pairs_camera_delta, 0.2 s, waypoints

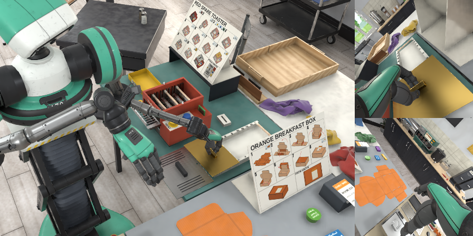R -94 131 1031, -4 73 68, 82 42 -39, 96, tips 15 -12 123, 21 106 124, 4 106 125, -13 107 122, -28 104 102. L 155 149 1704, -5 73 68, -84 33 -42, 9, tips 15 -34 124, 23 -58 125, 6 -57 125, -10 -43 56, -22 -42 51. Base. Camera 1320, 4 -73 -68

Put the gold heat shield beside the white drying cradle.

R: position x=-1 y=-1 z=+0 | L: position x=-1 y=+1 z=+0 rotation rx=-0.2 ry=+0.1 rz=+0.0 grip=-9 thumb thumb_x=+1 thumb_y=-18 thumb_z=-7 index index_x=-2 index_y=+10 index_z=-4 middle middle_x=+0 middle_y=+8 middle_z=-4 ring ring_x=+0 ring_y=+0 ring_z=+0 little little_x=+1 little_y=+1 little_z=+0 | base forward=+0 left=+0 turn_left=+0.0
